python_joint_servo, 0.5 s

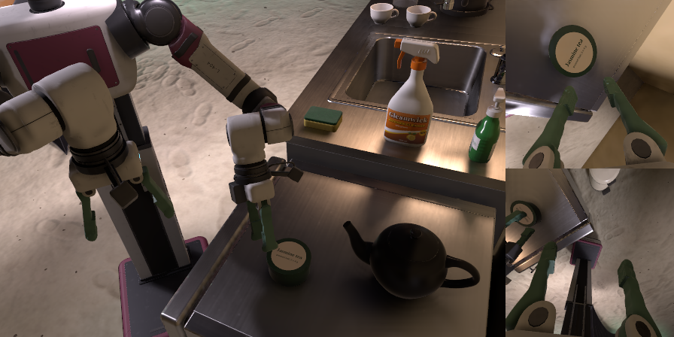R joints 90 -6 33 -163 115 -148, 517 73 295, 0 0 -100, 0 -100 0, 100. L joints 19 39 102 -140 91 -71, 486 282 115, 44 -6 -90, 90 11 43, 45. Torso joints 831. Camera 968 164 725, -74 17 -66, 31 95 -10
right.servo_j([1.573, -0.113, 0.578, -2.839, 2.008, -2.579])
right.gripper.move(0.100)
left.servo_j([0.332, 0.676, 1.774, -2.445, 1.585, -1.236])
left.gripper.move(0.045)
torso.move(0.831)

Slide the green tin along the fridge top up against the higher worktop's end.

right.servo_j([1.573, -0.113, 0.576, -2.838, 2.007, -2.579])
left.servo_j([0.398, 0.538, 1.622, -2.595, 1.529, -0.973])
